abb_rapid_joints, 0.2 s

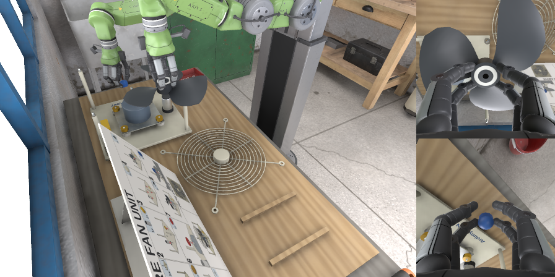R joints 4 25 47 18 144 110 -77, 631 -239 64, 0 0 -100, -80 -60 0, 24, tips 18 -20 147, 18 19 147, -18 21 147, -18 -21 147. L joints -9 23 60 35 105 164 14, 597 116 232, -2 1 -100, 18 98 1, 34, tips 19 25 146, 18 -25 146, -18 -24 146, -18 25 146. Torso joints 753. Base. Camera 880 723 630, -43 -58 -69, -81 58 1
T_ROB_R: MoveAbsJ [4.2,25.5,47.3,17.6,144.3,109.8,-76.6], vmax, fine, tool0;
T_ROB_R: g_MoveTo 23.7;
T_ROB_R: Set_thumb [18.4,-20.2,146.7];
T_ROB_R: Set_index [18.4,19.5,146.9];
T_ROB_R: Set_middle [-18.4,21.0,147.1];
T_ROB_R: Set_ring [-18.4,-20.9,146.9];
T_ROB_L: MoveAbsJ [-9.2,22.9,59.6,34.6,104.7,164.4,14.1], vmax, fine, tool0;
T_ROB_L: g_MoveTo 34.3;
T_ROB_L: Set_thumb [18.8,24.8,145.9];
T_ROB_L: Set_index [18.4,-25.5,146.0];
T_ROB_L: Set_middle [-18.4,-23.8,145.7];
T_ROB_L: Set_ring [-18.4,25.2,146.0];
Set_torso [753.3];
Set_base [0.0,0.0,0.0];

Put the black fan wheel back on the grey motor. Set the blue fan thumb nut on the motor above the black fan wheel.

T_ROB_R: MoveAbsJ [4.2,25.5,47.3,17.6,144.3,109.9,-76.6], vmax, fine, tool0;
T_ROB_R: g_MoveTo 24.2;
T_ROB_R: Set_thumb [18.4,-20.4,146.8];
T_ROB_R: Set_index [18.4,19.8,147.0];
T_ROB_R: Set_middle [-18.4,13.2,145.0];
T_ROB_R: Set_ring [-18.4,-14.0,145.6];
T_ROB_L: MoveAbsJ [-15.3,36.4,40.5,39.8,108.5,160.2,24.0], vmax, fine, tool0;
T_ROB_L: g_MoveTo 19.9;
T_ROB_L: Set_thumb [18.7,6.9,139.1];
T_ROB_L: Set_index [18.4,1.5,136.0];
T_ROB_L: Set_middle [-18.4,0.3,136.6];
T_ROB_L: Set_ring [-18.4,-0.8,136.1];
Set_base [0.0,0.2,0.0];
